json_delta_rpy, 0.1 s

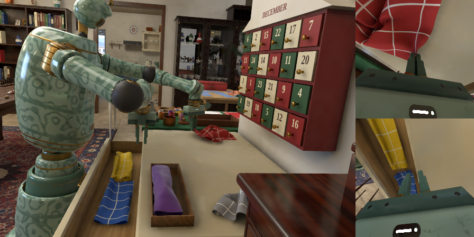R 398 -142 794, 1 -1 -100, 100 1 1, 20. L 661 113 787, 3 1 -100, -86 -50 -3, 3. Base. Camera 413 -1162 1118, 12 97 -21, 99 -11 6

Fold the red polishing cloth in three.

{"left": {"position": {"x": -9.6, "y": 1.8, "z": 6.0}, "rotation": {"roll": -0.2, "pitch": -0.1, "yaw": 0.9}, "grip": 0.00}}
